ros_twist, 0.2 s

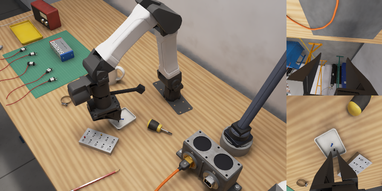R 306 -277 36, -3 1 -100, 7 100 1, 15. L 400 297 172, 49 0 -87, -1 100 0, 75. Camera 547 346 815, -34 -61 -71, -88 48 0

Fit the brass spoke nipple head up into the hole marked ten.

right_twist: {linear: {x: 0.083, y: 0.022, z: 0.128}, angular: {x: -0.02, y: -0.17, z: -0.01}}
right_gripper: {position: 0.015}
left_twist: {linear: {x: 0.000, y: 0.000, z: 0.000}, angular: {x: 0.00, y: 0.00, z: 0.00}}
left_gripper: {position: 0.075}
